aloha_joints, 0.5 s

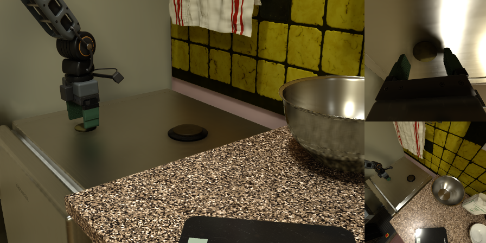R joints -16 36 108 0 37 16, 484 125 29, 0 0 -100, 0 -100 0, 76. Torso joints 517. Camera 13 -879 417, 58 74 -35, 78 -62 -2
[-0.287, 0.621, 1.878, -0.001, 0.642, 0.287, 0.81, 0.517]

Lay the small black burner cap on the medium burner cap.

[-0.281, 0.665, 1.858, 0.007, 0.621, 0.274, 0.38, 0.517]
